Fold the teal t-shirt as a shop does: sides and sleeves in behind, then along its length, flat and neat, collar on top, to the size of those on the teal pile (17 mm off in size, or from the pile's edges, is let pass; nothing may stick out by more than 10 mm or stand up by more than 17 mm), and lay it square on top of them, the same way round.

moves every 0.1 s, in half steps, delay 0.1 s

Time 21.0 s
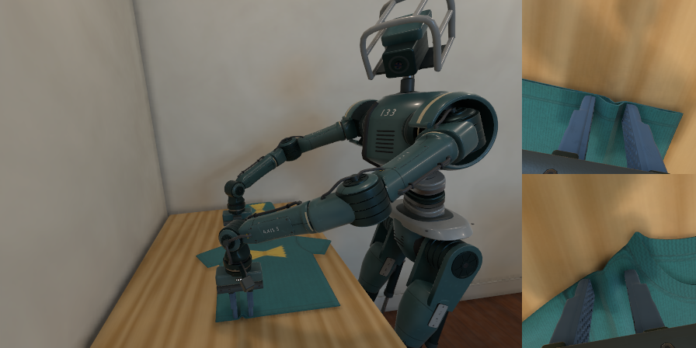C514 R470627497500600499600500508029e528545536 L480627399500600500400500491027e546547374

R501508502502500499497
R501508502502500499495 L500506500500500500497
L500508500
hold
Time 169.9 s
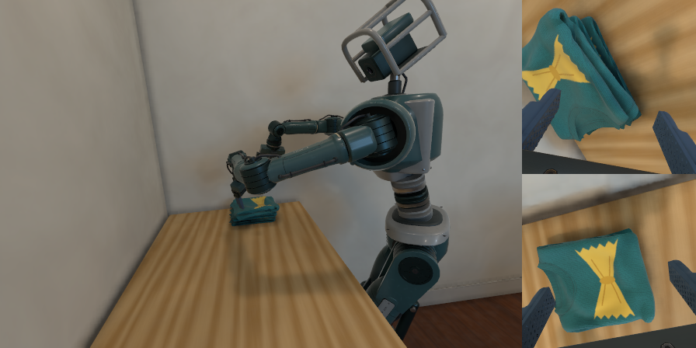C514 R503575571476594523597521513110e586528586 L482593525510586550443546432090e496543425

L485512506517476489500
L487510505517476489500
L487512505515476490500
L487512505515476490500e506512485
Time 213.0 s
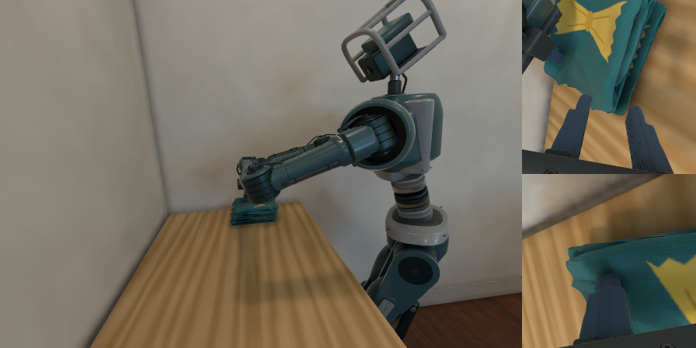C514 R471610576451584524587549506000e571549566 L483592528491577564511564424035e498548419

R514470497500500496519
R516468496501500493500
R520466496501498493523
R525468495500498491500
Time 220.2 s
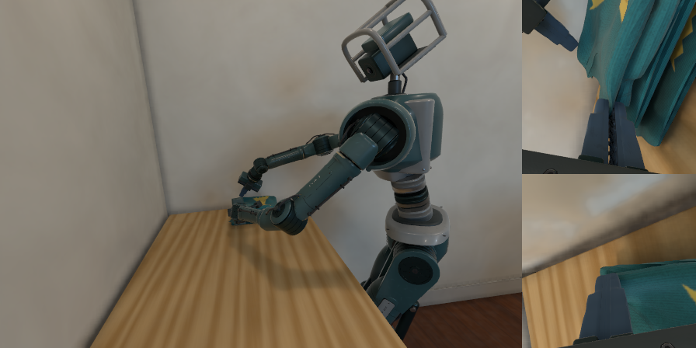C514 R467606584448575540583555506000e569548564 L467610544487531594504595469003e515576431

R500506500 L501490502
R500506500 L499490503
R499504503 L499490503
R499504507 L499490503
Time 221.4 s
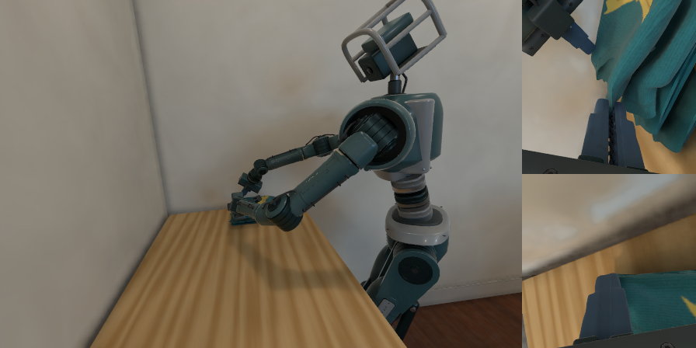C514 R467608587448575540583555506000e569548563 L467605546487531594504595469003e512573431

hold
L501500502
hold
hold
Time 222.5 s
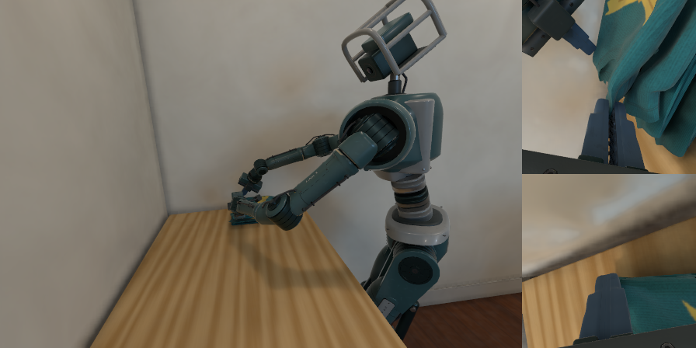C514 R467608587448575540583555506000e569548563 L467605547487531594504595469003e512573432

hold
hold
L499504498
L498506497
L501508497
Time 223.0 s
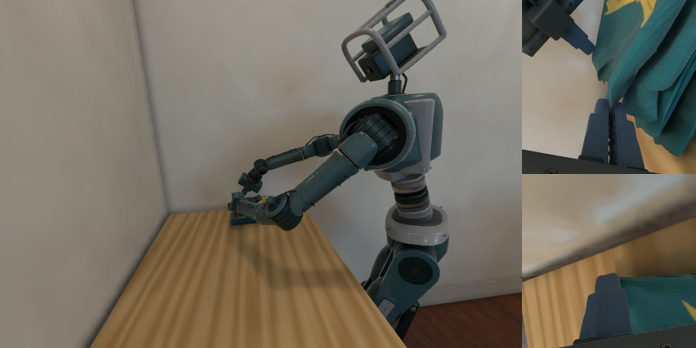C514 R467608587448575540583555506000e569548563 L467605547487531594505595469003e512573432

L501510497
L501512497
L499512498
L499512498
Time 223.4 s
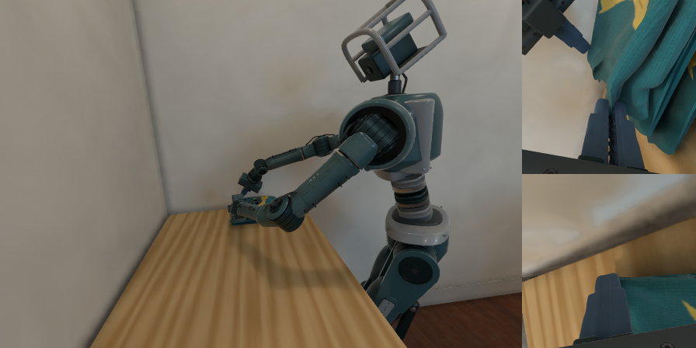C514 R467608587448575540583555506000e569548563 L467607546487531594504595469003e514574432

L501512497
L502510499
L500508500500500500510
hold
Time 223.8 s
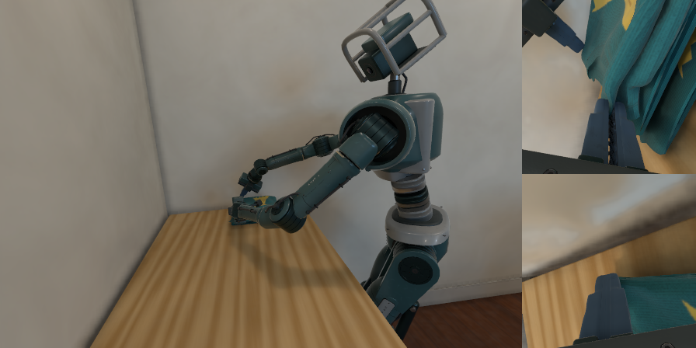C514 R467608587448575540583555506000e569548563 L467610546487531594504595469004e515575433

L500498500500500500509
L500494500
hold
L498496501
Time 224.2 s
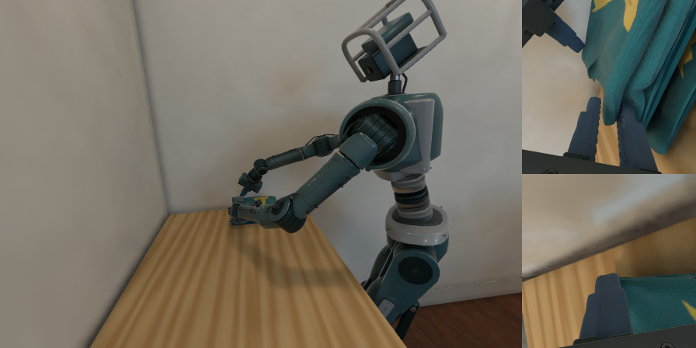C514 R467608587448575540583555506000e569548563 L467609546487531594504595469018e515575433

L499494498
L500494491
L502496483
L504496477498500501500
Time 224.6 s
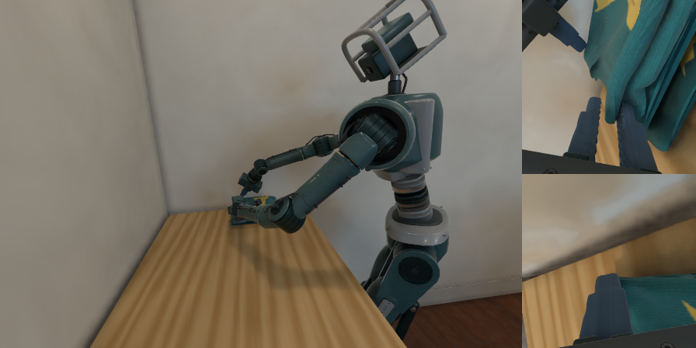C514 R467608587448575540583555506000e569548563 L467608545487531594504595469018e514575432

L503494476496500500500
L502492474495500498500
L503490473493500499500
L507486471490500499500
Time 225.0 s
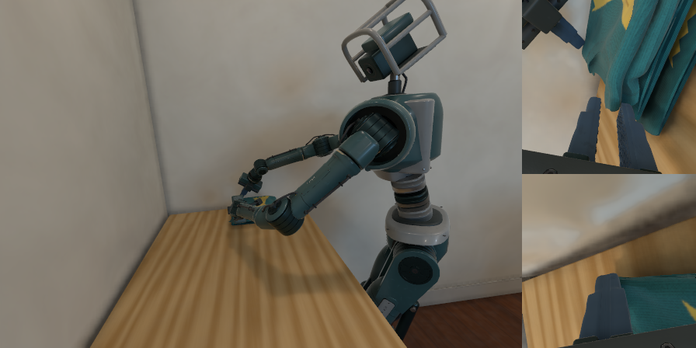C514 R467608587448575540583555506000e569548563 L468607539487534593505594466018e512573425

L511482471486500499500e460442461
R500498500 L517478472481500499500
R500496500 L522478474479500496500
R500494500 L525478479479500496500
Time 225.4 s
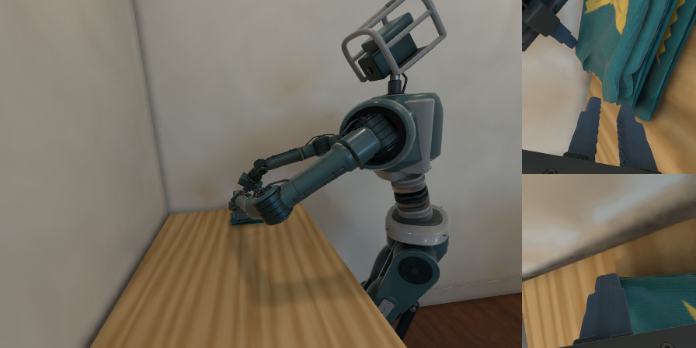C514 R467608587448575540583555506000e569548563 L471603533487545588505589455018e504561417

R501492497 L524478486479500496500e479452491
R501492497 L525478491480498497500
R502492499 L525478495482498496500
R502490499 L526478497484500495500
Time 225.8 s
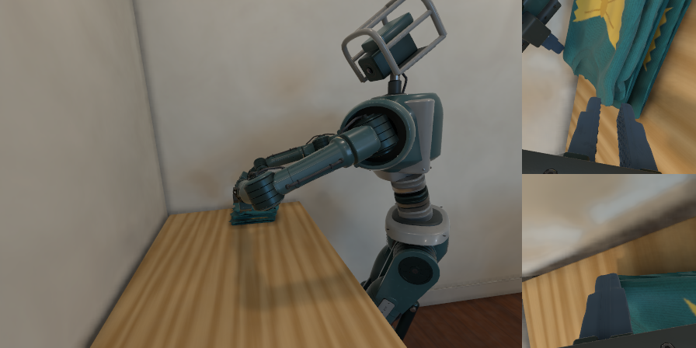C514 R467607587448575540583555506000e569548564 L477599530488558581507581442018e499551414

R502490499 L528476496485500497500
R502490499 L529478498486500499500
R502490499 L529480498486500499500
R502492499 L530478500487500498500
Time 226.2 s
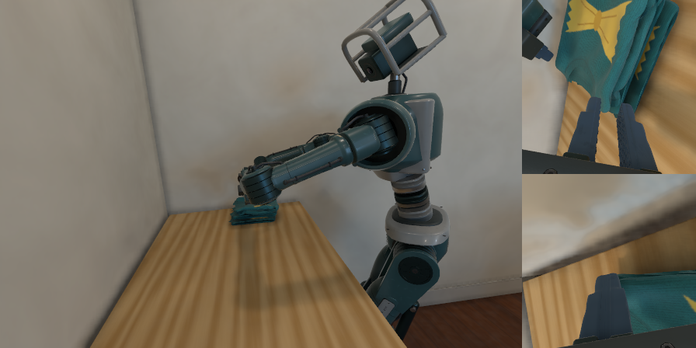C514 R468605587448575540583555506000e570547565 L483594529489567573509574433018e498547415

R502492499 L529480502487500498500
R502492499 L527482503489500497500
R502492499 L526484502489500497500
R503494501 L524484503492500498500
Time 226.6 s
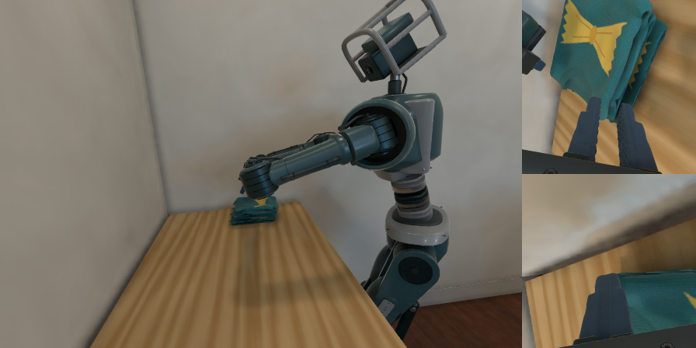C514 R468603587448575540583555506000e570546566 L489590529491574567510567427018e497544417

R503496501 L520488503493500499500
L510494501
hold
L500500500
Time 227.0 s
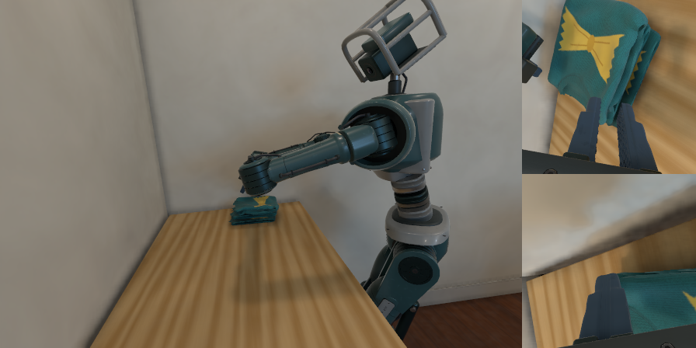C514 R469602587448575540583555506000e571546567 L492588529491577564510564424018e496542419

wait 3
L500502500498502501500
L499502503499506503500
L497502504497510504500
L496504505497512506500
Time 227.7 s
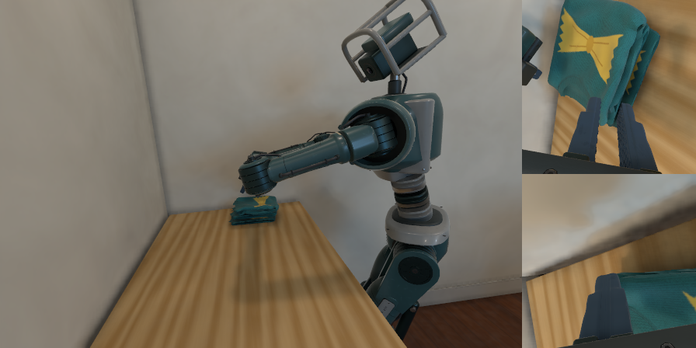C514 R469602587448575540583555506000e571546567 L492588530492577563507564423018e496542420

L496506505497514506500
L496508505497516506500
L495506507496518509503e497488511
L493506508494520510500
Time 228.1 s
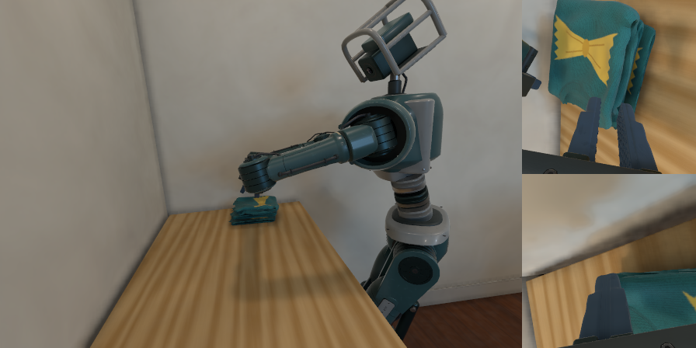C514 R469602587448575540583555506000e571546567 L491589531495578562495562422018e496542422

L493508508494522510500
L493510508493524513500
L491510509493524513500
L494510510493526513500
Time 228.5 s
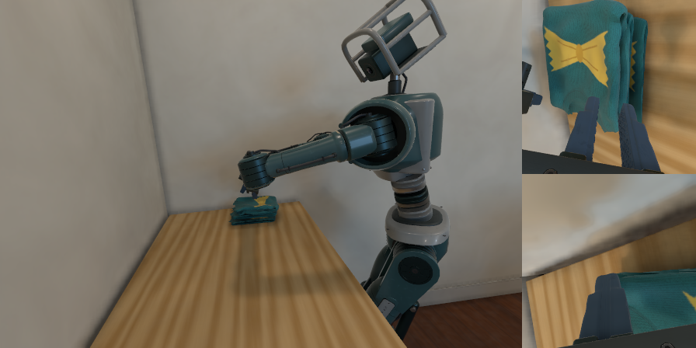C514 R469602587448575540583555506000e571546567 L490591533498580559476557422021e495540425

L494510510493528513500
L492510511492530514500
L491510512493530516503
L491512512493530516500
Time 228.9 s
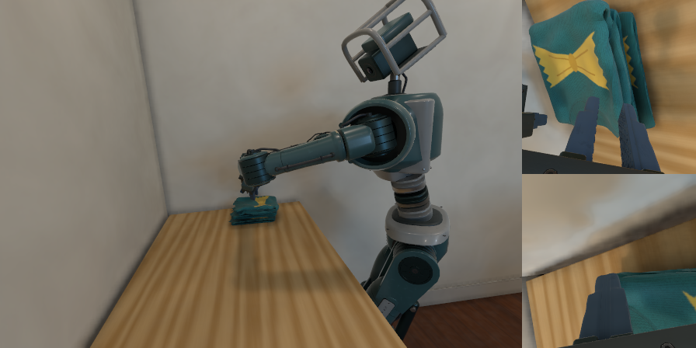C514 R469602587448575540583555506000e571546567 L488593535502583555454550426022e496539430

L490512510492530514500
L491512512493530516500
L491510512493530516500
L492512511491532516500
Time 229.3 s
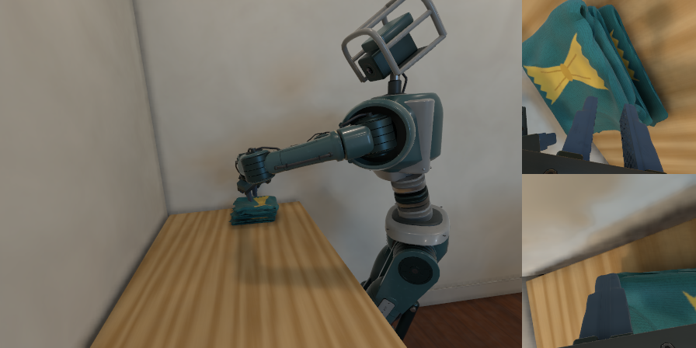C514 R469602587448575540583555506000e571546567 L486596538504587550433540437024e496540436

L492512511493532516503
L491510512493530516500
L490510510492528514500
L492510511492528514500
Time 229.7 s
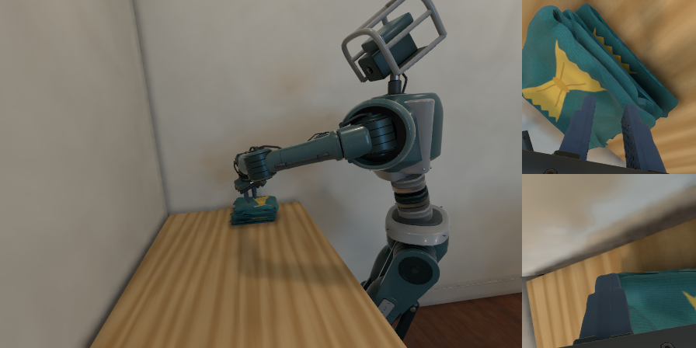C514 R469602587448575540583555506000e571546567 L484598540504590544417527452027e498539443

L491512509492528514500e508492530
Re498492501 L491510509493528513500
L491508509493526513503
R500498500 L494510510493524513500
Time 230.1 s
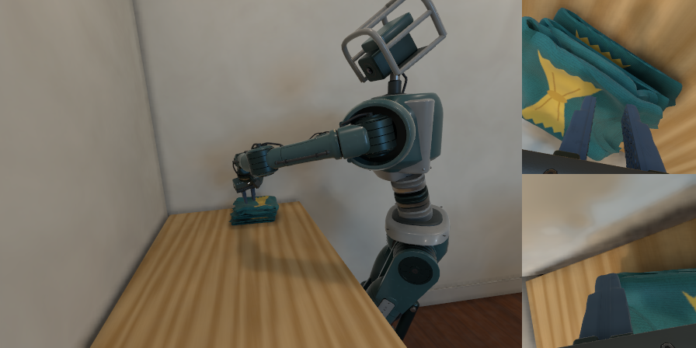C514 R469602587448575540583555506000e571545567 L482600543504592538406516470027e500538450

L493510508495522512500
L495508507494520510500
L494508506494518510500
L495506507496518509500
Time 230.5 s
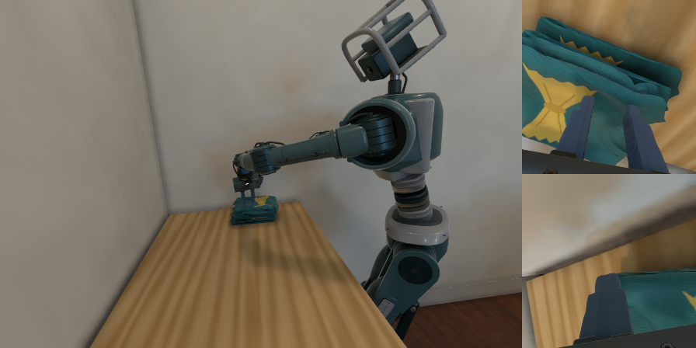C514 R469602587448575540583555506000e571545567 L481603544502594533401507485030e502538455

L494504506497516506500
L496504505498512505500
L497504504498508505500
L499502503497506504500
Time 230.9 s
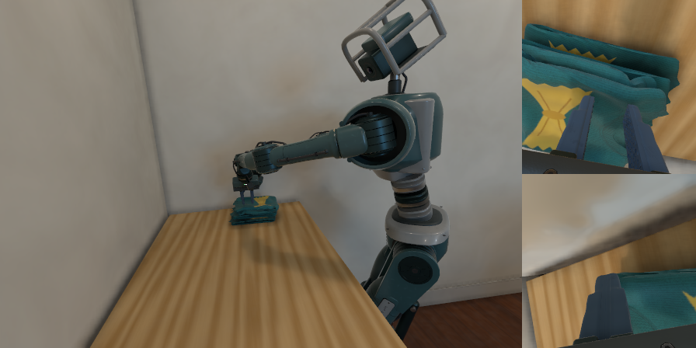C514 R469602587448575540583555506000e571545567 L480604546500595532400502496030e503538458

L499500503
hold
hold
hold
L500504500
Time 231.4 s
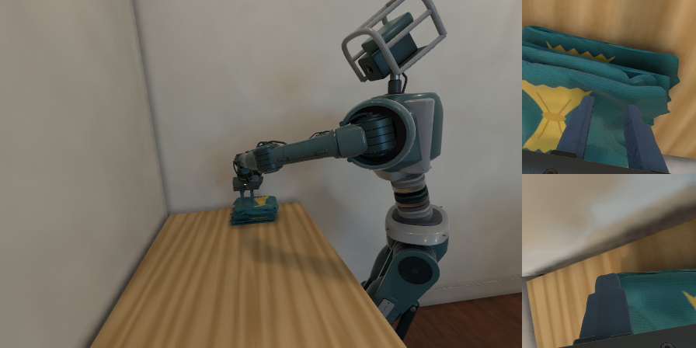C514 R469602587448575540583555506000e571545567 L480604546500595531400500498030e504538459

L500512500
L501518502500502500500
L501522502
L501526502
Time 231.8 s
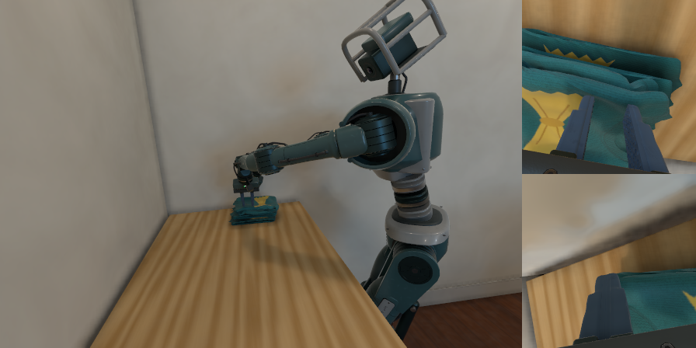C514 R469602587448575540583555506000e571545567 L480607546500595531400500498030e505540460

L501528502
L500530500
L500530500501500502500
L500530500
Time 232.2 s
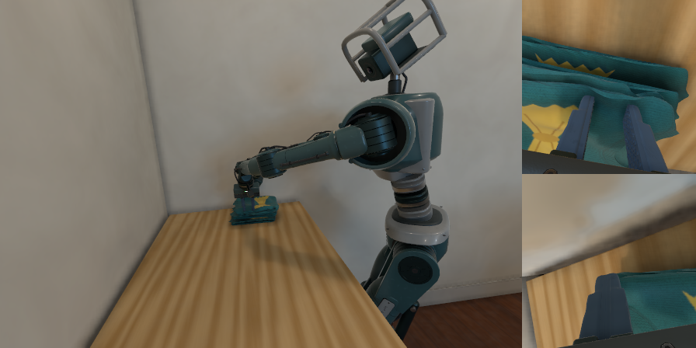C514 R469602587448575540583555506000e571545567 L480613546500595531400500498030e506543461

L501530502
L502524499
L501522497
L500518496
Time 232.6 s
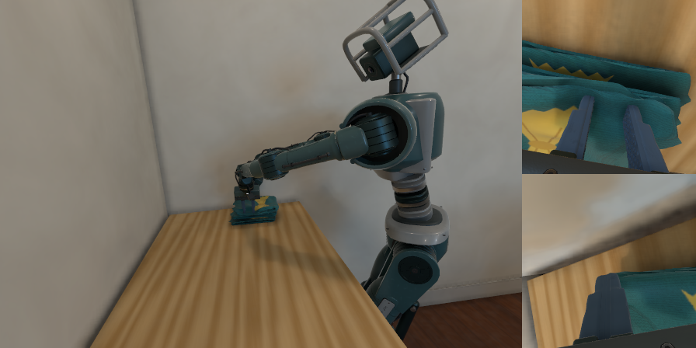C514 R469601586448575540583555506000e571545567 L480615546499595532400499498030e507545462

L502516499
L500514500
L502512499
hold
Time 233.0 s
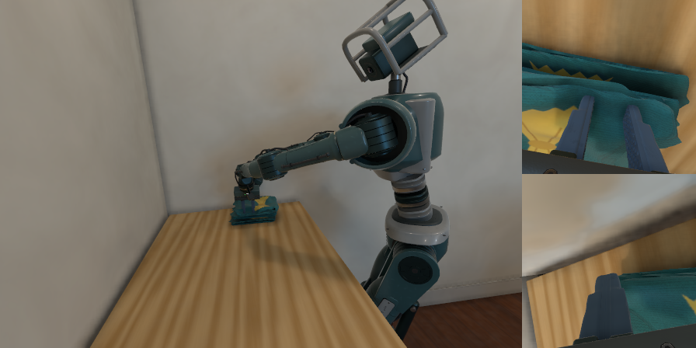C514 R469602586448575540583555506000e571545567 L480615546499595531400499499030e507545461

L500510500
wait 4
L502510499
L501508497499500498500
hold
L502508495
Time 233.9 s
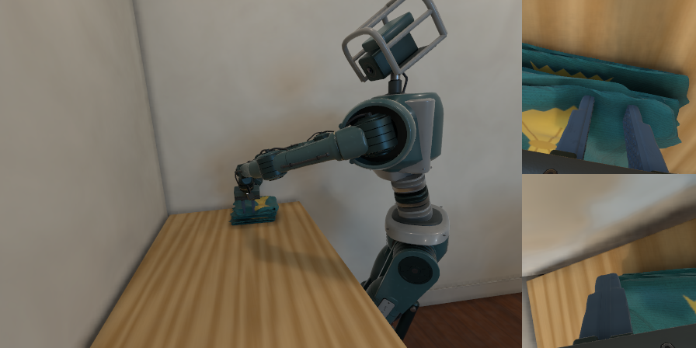C514 R469602586448575540583555506000e571545567 L480614546499595531400500499030e506544461

L501508493
L500510491
L500510491
L500508491
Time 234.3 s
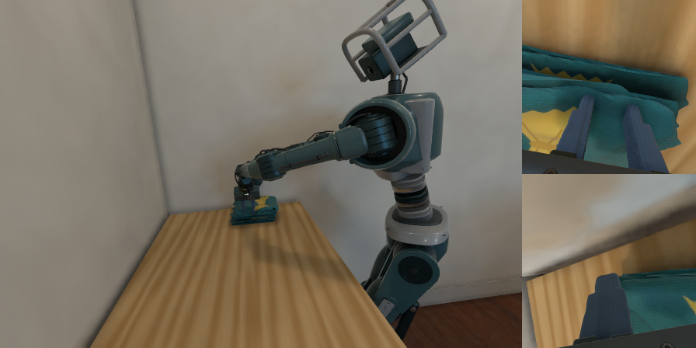C514 R469602587448575540583555506000e571545567 L480614545500595531400500499030e506545459

L501508493
L501510493
hold
hold
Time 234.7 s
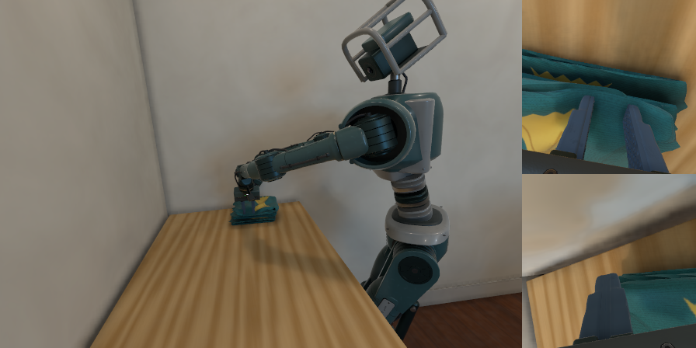C514 R469602587448575540583555506000e571545567 L480615544499595532400500499030e505545458

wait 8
L501508497497500499500
L500508500
hold
L501508502
